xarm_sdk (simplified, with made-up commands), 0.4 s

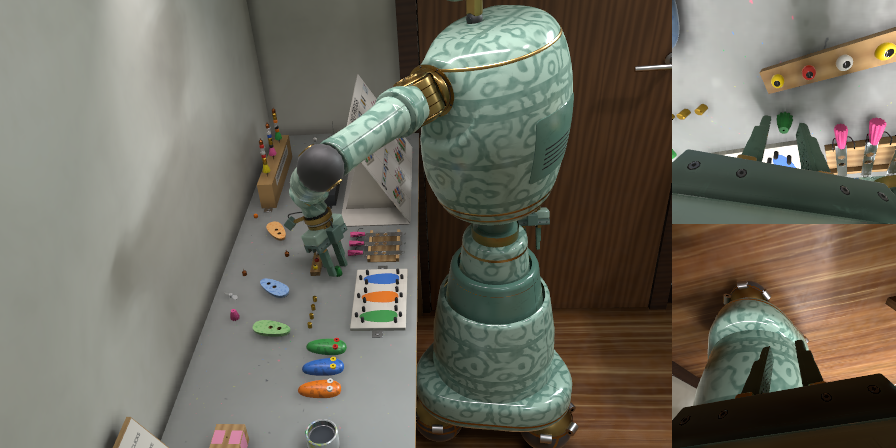R 52 -325 470, -23 30 -93, -80 -60 1, 30. L 191 425 825, -27 -2 -96, 9 -100 -1, 35. Base. Camera -776 1351 1866, 59 -58 -56, -75 -66 -11
right.set_servo_cartesian([52.4, -325.0, 469.8, 179.6, 22.1, -53.0])
right.set_gripper_position(233)
left.set_servo_cartesian([190.9, 425.1, 825.0, -179.7, 15.4, 5.2])
left.set_gripper_position(269)
base.move(0.0, 0.0, 0.0)

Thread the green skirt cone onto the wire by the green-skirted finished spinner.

right.set_servo_cartesian([52.4, -325.1, 469.8, 179.6, 22.1, -53.0])
left.set_servo_cartesian([190.9, 425.0, 822.2, -179.7, 15.3, 5.3])
base.move(0.2, -0.1, 0.0)
